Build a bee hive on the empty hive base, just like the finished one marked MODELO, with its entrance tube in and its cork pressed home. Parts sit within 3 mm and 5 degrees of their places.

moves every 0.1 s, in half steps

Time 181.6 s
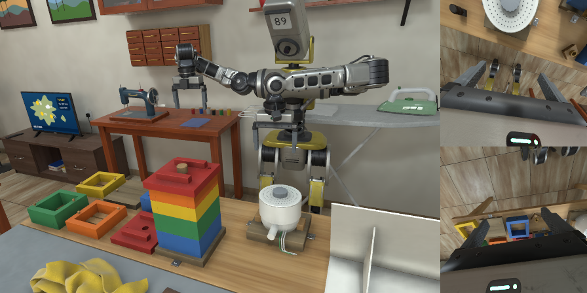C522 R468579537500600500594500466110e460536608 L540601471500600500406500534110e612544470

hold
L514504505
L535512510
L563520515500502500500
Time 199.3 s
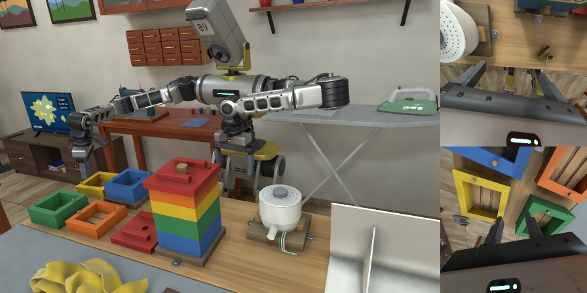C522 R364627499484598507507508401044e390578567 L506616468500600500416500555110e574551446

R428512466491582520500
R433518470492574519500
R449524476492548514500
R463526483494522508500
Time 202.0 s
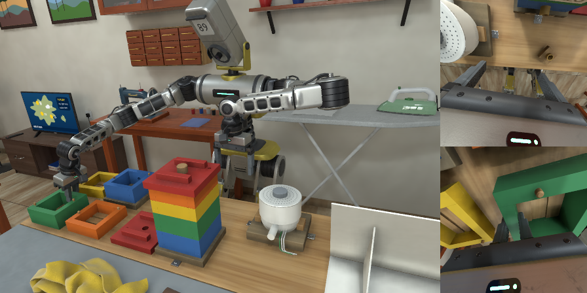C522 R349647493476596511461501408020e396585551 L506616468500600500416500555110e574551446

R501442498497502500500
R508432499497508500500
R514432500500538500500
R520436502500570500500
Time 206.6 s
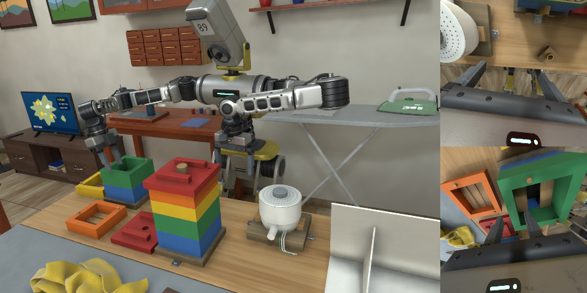C522 R397614492523597490541499591044e390573568 L506616468500600500416500555110e574551446

R430444534505496511500
R405478548505496513500
R391516553506496516500
R393548551507494517500
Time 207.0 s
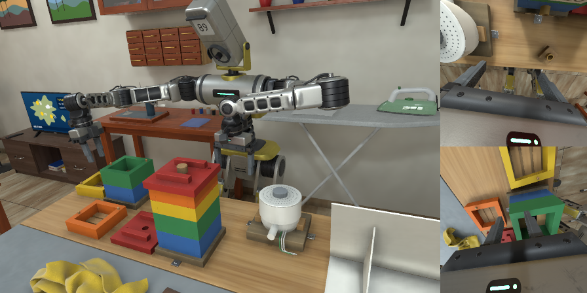C522 R379611501515599494539500592044e389570573 L506616468500600500416500555110e574551446

R402566548507494517500
R422586541507494517500
R443598528506494516500
R468586514504498512500
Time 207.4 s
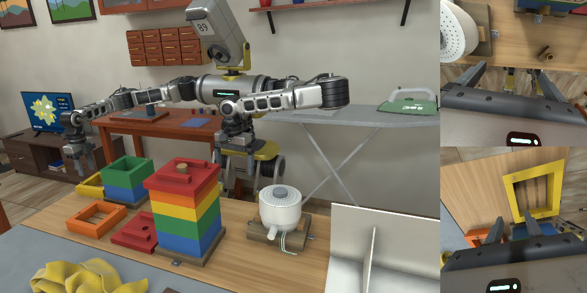C522 R361631510502600500535499594044e389574576 L506616468500600500416500555110e574551446

R488564506
R497534500500500503500
R500510500
hold
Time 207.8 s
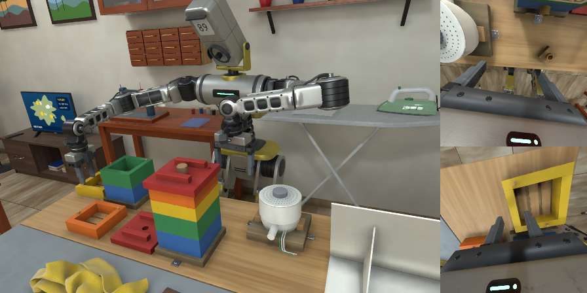C522 R360637511500600501535499594044e390576576 L506616468500600500416500555110e574551446

hold
R500524500
R501548498
R501556498498498499500
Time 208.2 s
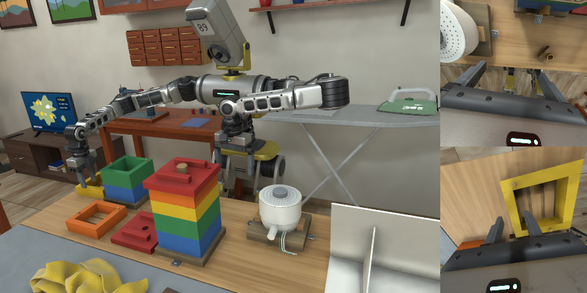C522 R360642511500600501535499594044e390578575 L506616468500600500416500555110e574551446

R500554500
R500546500
R500536500
R500520500
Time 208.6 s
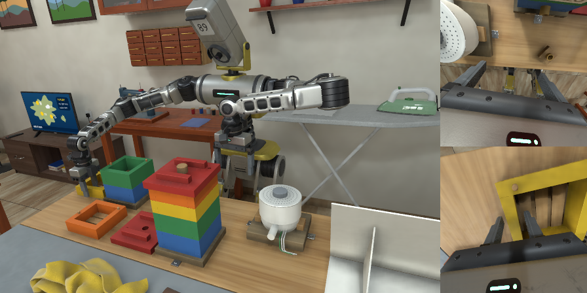C522 R360653511501600500534499594044e391582574 L506616468500600500416500555110e574551446

R500506500
hold
R500500500500500500460
R500500500500500500460
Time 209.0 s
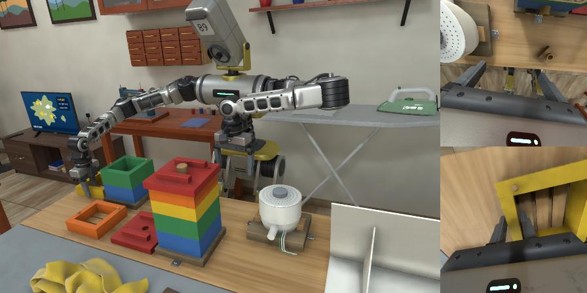C522 R360653511501600500534500594019e391582574 L506616468500600500416500555110e574551446

R500500500500500500471
hold
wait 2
R500482500
R500462500
